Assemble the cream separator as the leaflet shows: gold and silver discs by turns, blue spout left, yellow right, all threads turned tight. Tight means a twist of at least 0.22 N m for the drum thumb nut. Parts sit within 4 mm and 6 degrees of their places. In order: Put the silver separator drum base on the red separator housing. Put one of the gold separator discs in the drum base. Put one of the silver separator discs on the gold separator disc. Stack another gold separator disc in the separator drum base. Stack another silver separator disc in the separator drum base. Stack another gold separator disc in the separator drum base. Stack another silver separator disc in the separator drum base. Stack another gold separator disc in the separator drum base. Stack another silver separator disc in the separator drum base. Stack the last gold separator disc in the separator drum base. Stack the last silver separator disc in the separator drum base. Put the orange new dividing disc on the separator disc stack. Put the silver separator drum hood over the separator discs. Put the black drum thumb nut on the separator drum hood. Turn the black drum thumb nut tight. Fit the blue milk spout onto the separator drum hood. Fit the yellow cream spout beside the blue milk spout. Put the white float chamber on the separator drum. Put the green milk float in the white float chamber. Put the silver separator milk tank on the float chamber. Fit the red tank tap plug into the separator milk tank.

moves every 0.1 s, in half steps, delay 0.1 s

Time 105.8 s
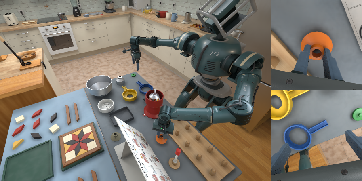C540 R495645502500600500469500595110e537615560 L535685363500600500404500527026e605610344

L497418546
L494422560500500500500
L493428567
L491432572
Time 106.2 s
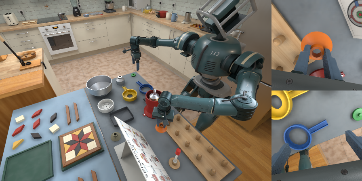C540 R495645502500600500469500595110e537615560 L534668372500600500404500527026e604602345

L491432572
L492432574
L492434574
L493436576
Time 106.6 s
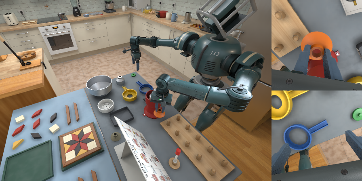C540 R495645502500600500469500595110e537615560 L532653388500600500404500527026e597595350

L491438577
L491446581
L490456584
L490472584
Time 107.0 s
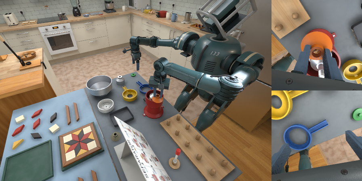C540 R496645502500600500469500595110e537615560 L531640405500600500404500527026e590588358

L491488577
L494498555
L495500533
L498500514
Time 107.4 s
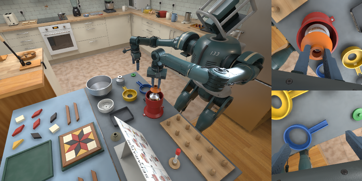C540 R495645502500600500469500595110e537615560 L529636420500600500404500527026e583586369

L500500504
hold
hold
L499510498
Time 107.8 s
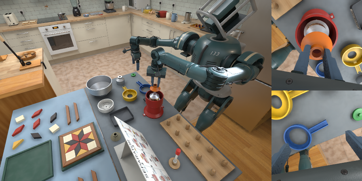C540 R495645502500600500469500595110e537615560 L528636422500600500404500527026e582586370

L499520498
L499528498
L499532498
L500536500
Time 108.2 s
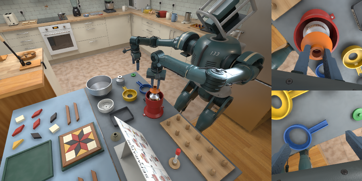C540 R495645502500600500469500595110e537615560 L528640422500600500404500527026e582587370

L500536500
L500536500e499512498
L499534498e501508497
L500524500e501510497
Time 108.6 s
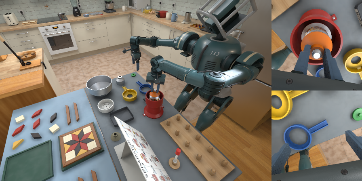C540 R495645502500600500469500595110e537615560 L528648422500600500404500527026e582591369

L500516500500500500512e501510497
L500508500
hold
hold
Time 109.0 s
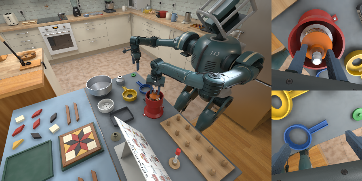C540 R495645502500600500469500595110e537615560 L528651422500600500404500527038e582593369

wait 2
R490506502 L500486500
R478512505500502500460 L501470497
R457524513500502500460e495504494 L504446494
R439534517500502500460e489506485 L509430485
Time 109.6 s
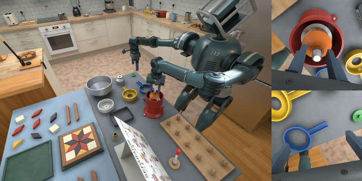C540 R493646503500600500469500595106e537615559 L528648422500600500404500527038e582591369

R426540521500504500460 L522436466
R419546524500504500500 L535458447
R414548524501504502500 L546484426
R416546523501504502500 L553502414
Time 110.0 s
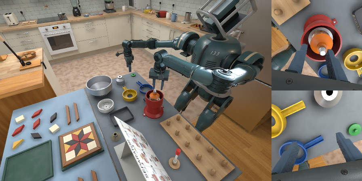C540 R478655507501600500472501596070e534618555 L533636415499600500404499527038e587585363

R421542520501504502500 L558512410
R431538518501504502500 L558514410
R449528514 L556514411
R468518508 L558516410
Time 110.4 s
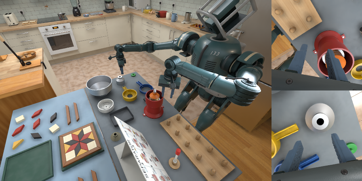C540 R461664512501600500475500597057e528621545 L545637396499600500404499527038e602587347

R485506505 L558516410e586510452
L558516410e587506460
R500500500 L556514411
R500500500500502500500 L556514411
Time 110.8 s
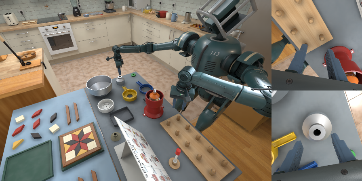C540 R457666513500600500475500597057e526621542 L558641376500600501404499527038e621590336

L557514408
R499500498500500500500 L558516410
L558516410
R500500500 L556514411
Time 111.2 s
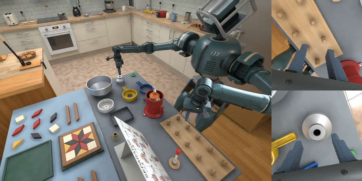C540 R457666513500600500475500597057e526621541 L570644357500600501404500527038e641593331

L552514417
L547512426
L534508445
L522506466
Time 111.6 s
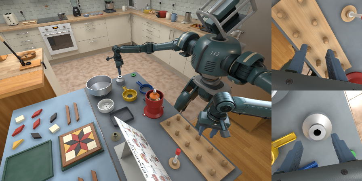C540 R457666513500600500475500597057e526621541 L582647339500600501404500527038e656597331

L509502485
L502500495
L500500500498500501500
hold
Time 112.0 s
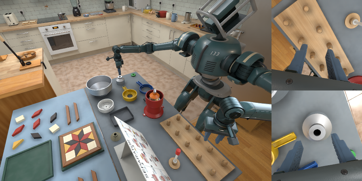C540 R457666513500600500475500597057e526621541 L584647334500600501404500527038e659597331

hold
R500508500
R500518500
R498534501
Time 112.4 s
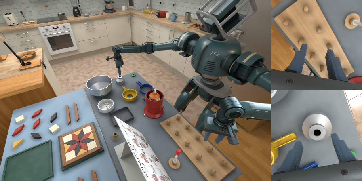C540 R457667513500600500475500597057e526621541 L584648334500600500404500527038e660597331

R498542501
R500542500
R500534500
R500524500
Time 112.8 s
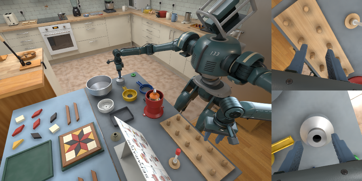C540 R457675513500600500475500597057e527624541 L584648334500600500404500527038e660597331

R500516500500500500474
R500510500
hold
hold
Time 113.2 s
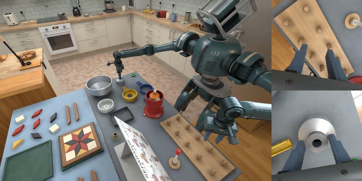C540 R457679513500600500475500597043e527626540 L584648334500600500404500527038e660597331

R500500500
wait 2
R503488497
R506472493
R515448480
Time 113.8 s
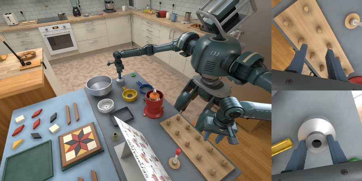C540 R457678513500600500475500597040e527626541 L584648334500600500404500527038e660597331

R528432465
R542432448
R552442435e500490504
R558452425e497494497
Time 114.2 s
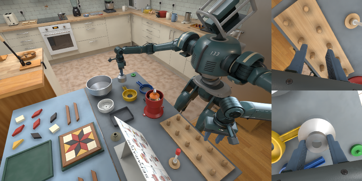C540 R464664504499600500475500597040e527623543 L584648334500600500404500527038e660597331

R559454422e492490493
R560456420e487476491
R560456420e483464488
R563456421e482460484
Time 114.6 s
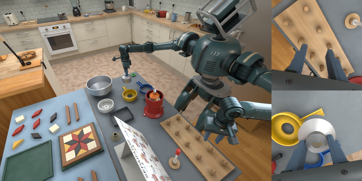C540 R477654487500600501475499597040e526620542 L584648334500600500404500527038e660597331

R563456421e481460478
R560456420e478454471
R560456420e477450464 Le497496499
R561456422e479448459
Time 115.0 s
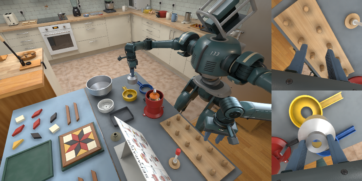C540 R491645470500600501475499597040e522611537 L584648334500600500404500527038e660597331

R561456422e481450454
R561456422e481452445 L500500500
R560456420e486448440 Le500498500
R561456422e490448439
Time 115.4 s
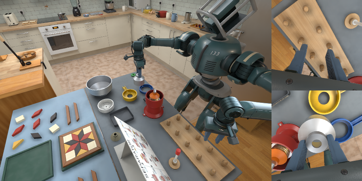C540 R504635453500600501475499597040e517600526 L584647334500600500404500527038e660596331

R563458421e494448434
R562462419e499450430
R562468419e502464422
R559478422e505478423
